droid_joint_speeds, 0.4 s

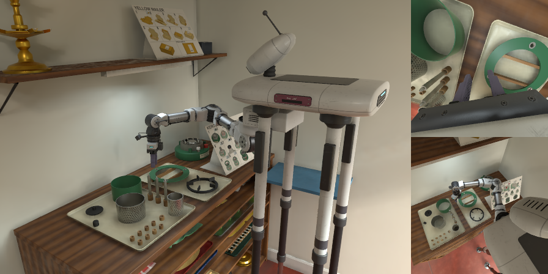R joints 29 98 -86 105 -80 88 42, 688 212 993, 0 7 -100, 56 -82 -6, 36. Torso joints 665. Base. Camera -401 1225 1613, 57 -76 -31, -80 -59 -2

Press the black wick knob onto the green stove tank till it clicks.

[-0.59, -0.02, -0.03, -0.35, -0.07, -0.02, -0.32, 0.67, 0.000, 0.000, 0.000, 0.000]
